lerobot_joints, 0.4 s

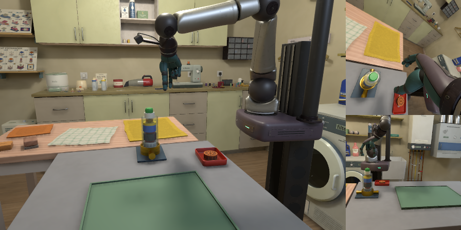R joints -57 29 -50 84 -13 90 112, 488 59 1104, 1 -1 -100, -22 -98 1, 75, tips 14 2 125, 24 92 126, 7 92 125, -10 40 66, -22 39 60. Torso joints 663. Base. Camera 549 941 1187, -9 -97 -22, -100 10 0
{"j1.pos": -56.6, "j2.pos": 29.1, "j3.pos": -50.2, "j4.pos": 83.6, "j5.pos": -13.1, "j6.pos": 90.1, "j7.pos": 112.2, "grip.pos": 78, "thumb_x.pos": 14.4, "thumb_y.pos": 2.1, "thumb_z.pos": 124.9, "index_x.pos": 23.5, "index_y.pos": 91.8, "index_z.pos": 125.6, "middle_x.pos": 6.7, "middle_y.pos": 91.5, "middle_z.pos": 125.5, "ring_x.pos": -10.1, "ring_y.pos": 39.9, "ring_z.pos": 66.3, "little_x.pos": -21.8, "little_y.pos": 38.7, "little_z.pos": 59.8, "t1.pos": 663.0, "forward.pos": 0.0, "left.pos": 0.0, "turn_left.pos": 0.0}

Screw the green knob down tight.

{"done": true}
